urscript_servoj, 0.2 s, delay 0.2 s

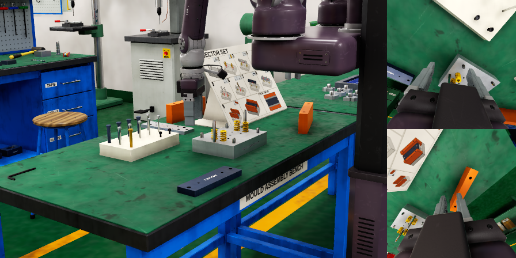R joints 45 35 31 95 1 19 -7, 330 -453 179, 1 0 -100, -63 -78 -1, 26. L joints -24 49 30 86 2 16 43, 415 29 110, -1 0 -100, 36 -93 0, 80. Torso joints 900. Base. Camera -541 1332 487, 57 -78 -25, -81 -59 -2
servoj([0.7788, 0.6105, 0.5367, 1.6499, 0.0209, 0.3397, -0.1180]) # right
rq_move(185) # right
servoj([-0.4187, 0.8477, 0.5214, 1.4983, 0.0282, 0.2794, 0.7556]) # left
rq_move(37) # left
set_torso([0.900])
set_base([0.000, 0.000, 0.0000])

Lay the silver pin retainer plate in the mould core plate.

servoj([0.7816, 0.6107, 0.5369, 1.6499, 0.0224, 0.3396, -0.1221]) # right
servoj([-0.3196, 0.9293, 0.4701, 1.3892, -0.0062, 0.3545, 0.7025]) # left
set_base([0.000, 0.000, -0.0003])
